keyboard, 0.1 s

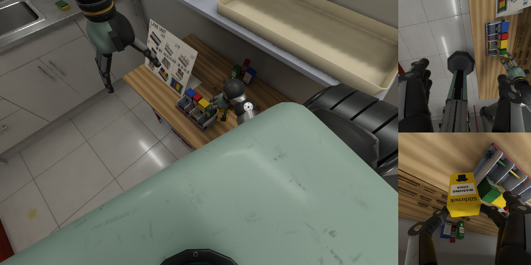R 132 641 425, 4 95 31, -99 -1 17, 52, tips 0 -36 145, 23 78 145, 0 34 146, -23 77 145. L -190 316 328, 0 100 0, 86 0 52, 126, tips 0 76 145, 23 -74 147, 0 -74 147, -23 -74 147. Base. Head -31 66. Camera 819, 0 91 41, 100 0 0

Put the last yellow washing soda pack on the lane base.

R> a18 r2 s6 e4 x15
